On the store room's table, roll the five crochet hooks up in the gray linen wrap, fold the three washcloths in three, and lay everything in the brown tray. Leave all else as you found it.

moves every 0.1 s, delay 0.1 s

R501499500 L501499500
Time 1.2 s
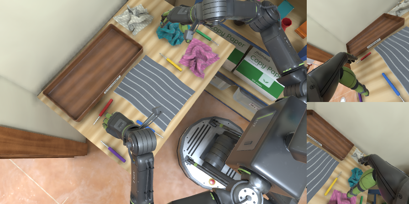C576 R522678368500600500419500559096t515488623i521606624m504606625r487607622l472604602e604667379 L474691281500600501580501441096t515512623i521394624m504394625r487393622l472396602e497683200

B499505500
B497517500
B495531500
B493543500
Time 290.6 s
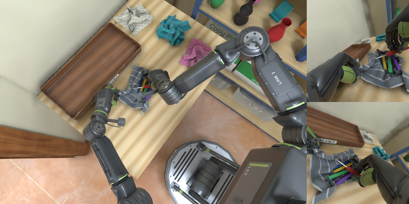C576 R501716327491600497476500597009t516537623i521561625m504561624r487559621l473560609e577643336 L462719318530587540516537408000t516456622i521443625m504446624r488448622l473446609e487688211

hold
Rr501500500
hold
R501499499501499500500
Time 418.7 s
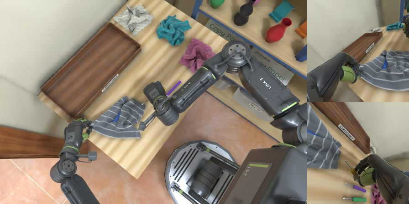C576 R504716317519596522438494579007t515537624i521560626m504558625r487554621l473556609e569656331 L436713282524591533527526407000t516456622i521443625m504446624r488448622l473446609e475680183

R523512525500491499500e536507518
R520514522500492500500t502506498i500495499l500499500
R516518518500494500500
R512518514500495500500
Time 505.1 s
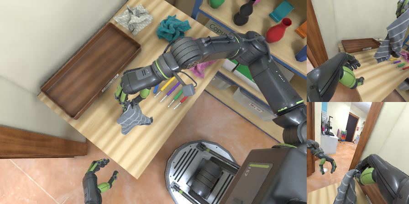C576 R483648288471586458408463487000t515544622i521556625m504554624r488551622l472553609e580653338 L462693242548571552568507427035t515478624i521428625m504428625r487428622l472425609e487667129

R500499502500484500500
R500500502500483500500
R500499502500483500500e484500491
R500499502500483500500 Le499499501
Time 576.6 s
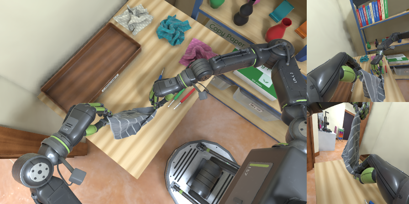C576 R504699300468583455407463497000t514540625i520550625m504547626r487547622l472549609e615672342 L468645279545586525478538410000t515457623i520445625m505451624r487453622l472450609e471654192

R507506505
R506505504
R506504504
R505503503
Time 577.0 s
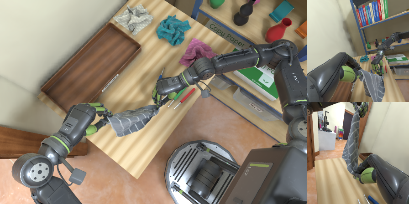C576 R507702302468583455407462497000t514540625i520550625m504547626r487547622l472549609e619672342 L468645279545586525478538410000t515457623i520445625m505451624r487453622l472450609e471654192

R504503502
hold
hold
hold
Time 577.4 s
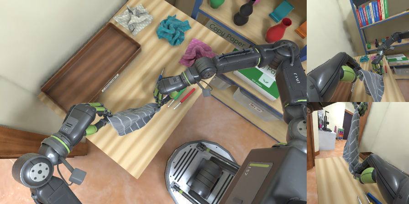C576 R508703303468583455407462497000t514540625i520550625m504547626r487547622l472549609e620673342 L468645279545586525478538410000t515457623i520445625m505451624r487453622l472450609e471654192

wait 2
R501499499
hold
R502501500
R503503501
R504504501
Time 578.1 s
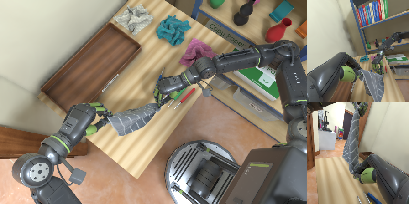C576 R509703303468583455407463497000t514540625i520550625m504547626r487547622l472549609e621673342 L468645279545586525478538410000t515457623i520445625m505451624r487453622l472450609e471654192

R505504501
R505504501
R505504502
R504505502
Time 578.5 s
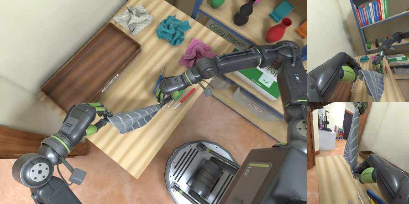C576 R511706304468583455407463497000t514540625i520550625m504547626r487547622l472549609e623673341 L468645279545586525478538410000t515457623i520445625m505451624r487453622l472450609e471654192

R504504502
R503503501
R502502500t502516494i500492497m500497498r500501500
Rt502508497i500498499m500502499r500505500l500504500
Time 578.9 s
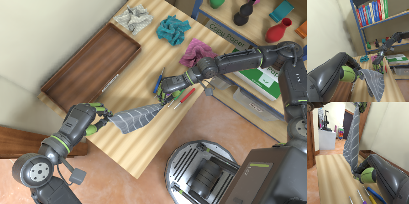C576 R512708305468583455407462497000t514540625i520550625m504547626r487547622l472549609e624674341 L468645279545586525478538410000t515457623i520445625m505451624r487453622l472450609e471654192

R501499499t501500499i500505500m500508499r500508500l500508500
Rt501497499i500510501m500510499r500508500l500509500
Rt501497499i500513501m500509500r500507500
Ri501512500m500504501l500504500
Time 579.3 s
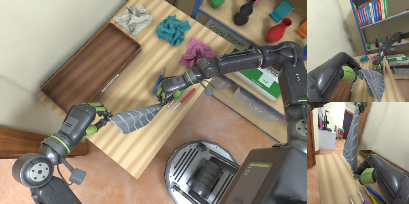C576 R512708305468583455407463497000t514538625i521552626m504554625r487554622l472556609e624674341 L468645279545586525478538410000t515457623i520445625m505451624r487453622l472450609e471654192

Ri500502499
Ri500497499
Rt500497500i500498499m500502499r500503500l500503500
Rm500503500
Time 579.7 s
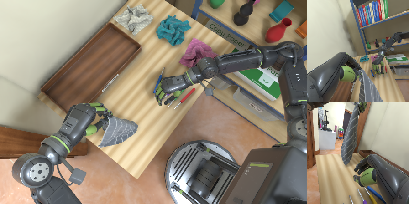C576 R512708305468583455407463497008t515536624i521560626m504558626r487558622l472560609e624674341 L468645279545586525478538410000t515457623i520445625m505451624r487453622l472450609e471654192

Rt500495500i500505500m500505500r500506500l500505500
Rm500504500r500504500l500504500
hold
hold
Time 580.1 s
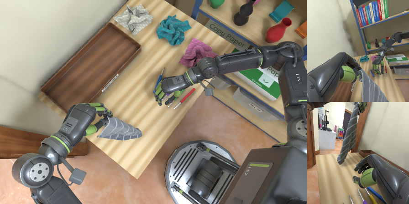C576 R512708305468583455407463497017t515531624i521563625m504563625r487563622l472565609e624674341 L468645279545586525478538410000t515457623i520445625m505451624r487453622l472450609e471654192

R501496500t500498500i500501500m500502500r500502500l500502500
R502492503
R502487507t500496500i500503500m500503500r500503500l500503500
R502484509
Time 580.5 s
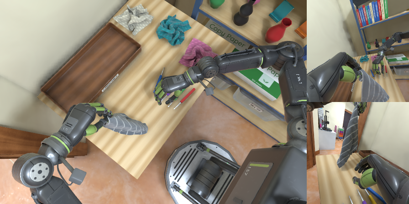C576 R512707306468583455407463497019t515530624i521564625m504564625r487565622l473567609e625673341 L468645279545586525478538410000t515457623i520445625m505451624r487453622l472450609e471654192

R499480509t500496500i500504500m500504500r500504500l500504500
R495477508499501499500
R489477505498502498500t500497500i500503500m500504500r500503500l500503500
R485477502497502498500m500502500r500502500l500502500
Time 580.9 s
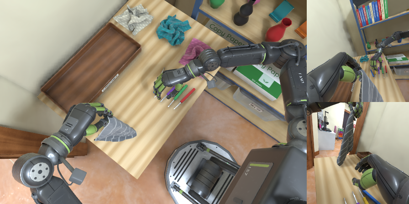C576 R511698311468583455407463499028t514525624i521568625m504568625r487569622l473571609e623670342 L468645279545586525478538410000t515457623i520445625m505451624r487453622l472450609e471654192

R483479500495502497500t501498500i500502500m500502500r500502500l500502500
R481481498494503496500
R481484496494504496500i500501500r500501500l500501500e476493502
R481487495495504496500i500501500e478492502
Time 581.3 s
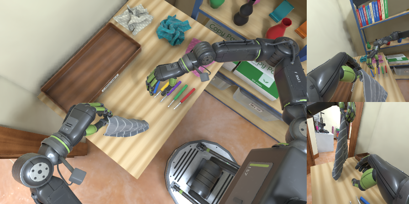C576 R504690311470581450405468504032t515523624i521570625m504571625r487571622l473573609e616669343 L468645279545586525478538410000t515457623i520445625m505451624r487453622l472450609e471654192

R484489495496503496500
R487492495496502497500
R491494496
R496497497499501500500
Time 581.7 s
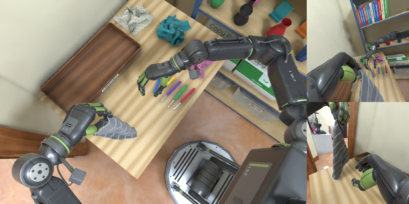C576 R496686309473579445404474510033t515523624i521571625m504571625r487572622l473573609e607667343 L467645279545586525478538410000t515457623i520445625m505451624r487453622l472450609e471654192

hold
hold
hold
hold
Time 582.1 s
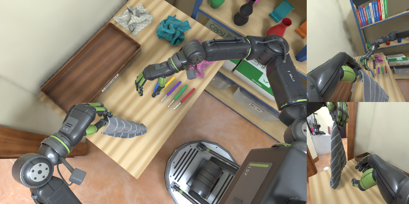C576 R496685308472579445404474511033t515523624i521571625m504571625r487572622l473573609e607667343 L468645279545586525478538410000t515457623i520445625m505451624r487453622l472450609e471654192

hold
hold
hold
hold
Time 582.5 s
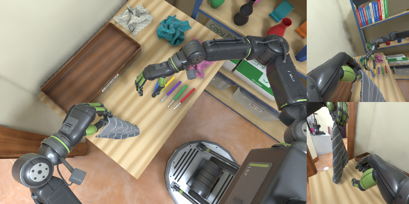C576 R496685308472579445404474511033t515523624i521571625m504571625r487572622l473573609e607667343 L468645279545586525478538410000t515457623i520445625m505451624r487453622l472450609e471654192

hold
hold
hold
hold
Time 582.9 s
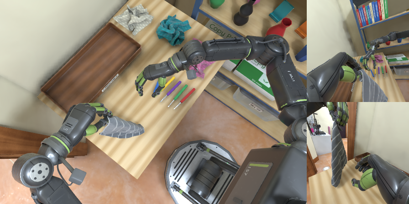C576 R496685308472579445404474511033t515523624i521571625m504571625r487572622l473573609e607667343 L468645279545586525478538410000t515457623i520445625m505451624r487453622l472450609e471654192

hold
hold
hold
hold
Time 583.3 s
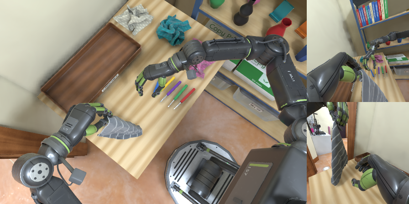C576 R496685308472579445404474511033t515523624i521571625m504571625r487572622l473573609e607667343 L468645279545586525478538410000t515457623i520445625m505451624r487453622l472450609e471654192

hold
hold
hold
hold
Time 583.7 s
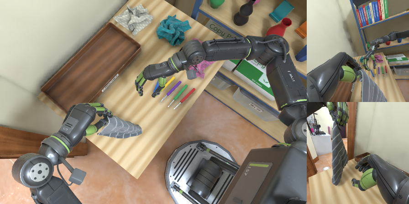C576 R496685308472579445404474511033t515523624i521571625m504571625r487572622l473573609e607667343 L468645279545586525478538410000t515457623i520445625m505451624r487453622l472450609e471654192

hold
hold
hold
hold
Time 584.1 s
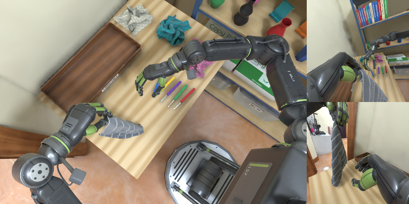C576 R496685308472579445404474511033t515523624i521571625m504571625r487572622l473573609e607667343 L468645279545586525478538410000t515457623i520445625m505451624r487453622l472450609e471654192

hold
hold
hold
hold
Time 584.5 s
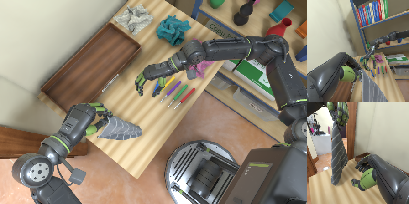C576 R496685308472579445404474511033t515523624i521571625m504571625r487572622l473573609e607667343 L468645279545586525478538410000t515457623i520445625m505451624r487453622l472450609e471654192

hold
hold
hold
hold
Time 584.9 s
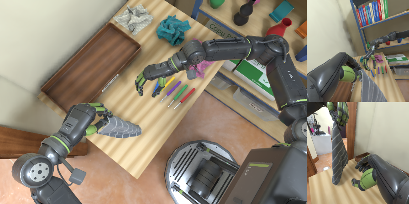C576 R496685308472579445404474511033t515523624i521571625m504571625r487572622l473573609e607667343 L468645279545586525478538410000t515457623i520445625m505451624r487453622l472450609e471654192

hold
hold
hold
hold
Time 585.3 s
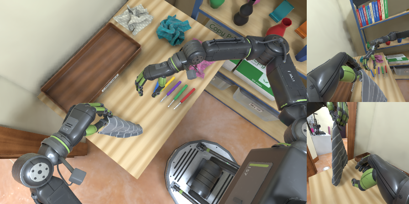C576 R496685308472579445404474511033t515523624i521571625m504571625r487572622l473573609e607667343 L468645279545586525478538410000t515457623i520445625m505451624r487453622l472450609e471654192

hold
hold
hold
hold
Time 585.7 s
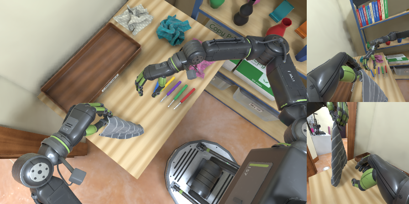C576 R496685308472579445404474511033t515523624i521571625m504571625r487572622l473573609e607667343 L468645279545586525478538410000t515457623i520445625m505451624r487453622l472450609e471654192

hold
hold
hold
hold
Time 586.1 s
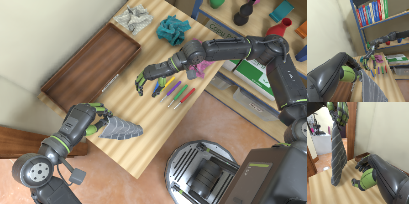C576 R496685308472579445404474511033t515523624i521571625m504571625r487572622l473573609e607667343 L468645279545586525478538410000t515457623i520445625m505451624r487453622l472450609e471654192

hold
hold
hold
hold
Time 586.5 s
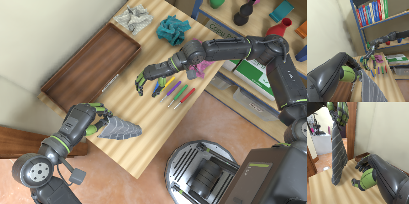C576 R496685308472579445404474511033t515523624i521571625m504571625r487572622l473573609e607667343 L468645279545586525478538410000t515457623i520445625m505451624r487453622l472450609e471654192

hold
hold
hold
hold
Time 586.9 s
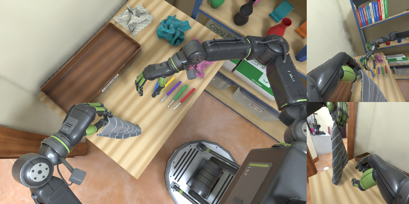C576 R496685308472579445404474511033t515523624i521571625m504571625r487572622l473573609e607667343 L468645279545586525478538410000t515457623i520445625m505451624r487453622l472450609e471654192

hold
hold
hold
hold
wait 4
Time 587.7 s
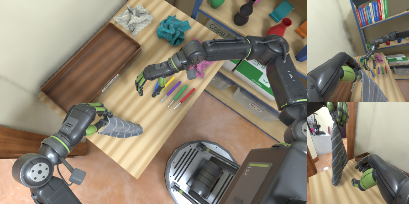C576 R496685308472579445404474511033t515523624i521571625m504571625r487572622l473573609e607667343 L468645279545586525478538410000t515457623i520445625m505451624r487453622l472450609e471654192

hold
hold
hold
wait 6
R500499499500498499500 L502498498500502501500
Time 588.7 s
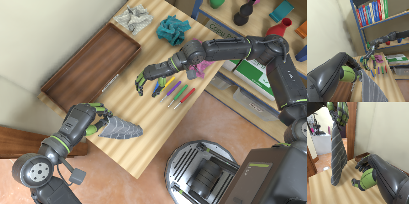C576 R496685308472579445404474511033t515523624i521571625m504571625r487572622l473573609e607667343 L468645279545586525478538410000t515457623i520445625m505451624r487453622l472450609e471654192

R498499499500496499500 L504498498500505501500
R497499499500495500500 L505497498500506501500
R497500499500494500500 L506497497500507500500
R496501499501493499500 L507497496501508501500
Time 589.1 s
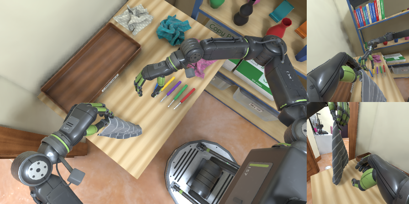C576 R495686308476579444403474505033t515523624i521571625m504571625r487572622l473573609e604668343 L469645278546586522471537412000t515457623i520445625m505451624r487453622l472450609e471653195

R496500498501492499500 L507497496500508501500
R496499497500491500500 L508496495500509501500
R495500498500490500500 L509496496500510501500
R495501498500490499500 L509496496500511501500
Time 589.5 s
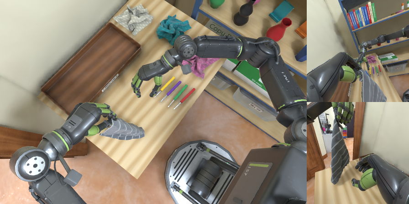C576 R493686308483580442403475495033t515523624i521571625m504571625r487572622l473573609e599669342 L471644277547587517462537416000t515457623i520445625m505451624r487453622l472450609e472652197

R495500498500490499500 L509496495500511501500
R494500498500490499500 L509496495500511501500
R494500498501490499500 L509496495500511501500
R495500497501490499500 L510496495500511501500
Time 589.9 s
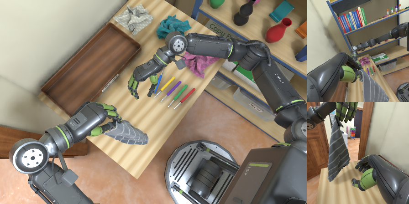C576 R491687307494580440405477478033t515523624i521571625m504571625r487572622l473573609e589670339 L475643275548587508446536424000t515457623i520445625m505451624r487453622l472450609e473649203

R495500498500490500500 L510496495500511501500
R495500498500490500500 L509496495500511501500
R495500498500491499500 L509496496500511501500
R495500498501491499500 L509497496500510501500
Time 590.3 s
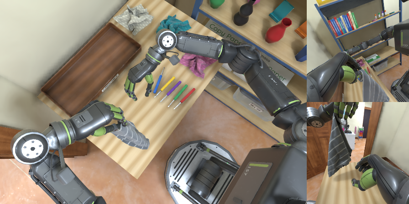C576 R489687307503580440409477466033t515523624i521571625m504571625r487572622l473573609e582670336 L478642273548588501436536433000t515457623i520445625m505451624r487453622l472450609e475647206

R495500498501492499500 L508497496501509501500e504492507
R496500497501493499500 L507497495501508501500e503492503
R497500497500493500500 L507497496500507501500e503490504
R498500498500494500500 L507497497500506501500e503491504
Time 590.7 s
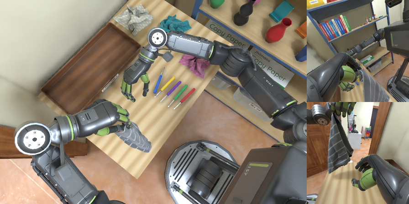C576 R487688306511580441413479455033t515523624i521571625m504571625r487572622l473573609e574667332 L481641272546589496426535442000t515457623i520445625m505451624r487453622l472450609e476644209

R498499499500495500500 L505497497500505501500e503491502
Le502494501
R501499498 L502499499
hold
